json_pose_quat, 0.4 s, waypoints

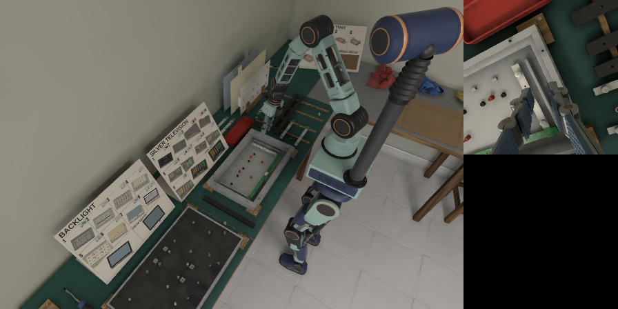R 415 -94 107, 9 10 -99, -17 -98 -11, 24. Base. Camera -34 966 1226, 34 -55 -76, -84 -54 0
{"arm": {"position": [0.415, -0.094, 0.107], "rotation": [0.053, -0.994, 0.090, -0.043], "gripper": 0.024}, "base": [0.000, 0.000, 0.000]}

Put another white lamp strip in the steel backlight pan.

{"arm": {"position": [0.476, -0.202, 0.120], "rotation": [0.042, -0.950, 0.307, -0.026]}}
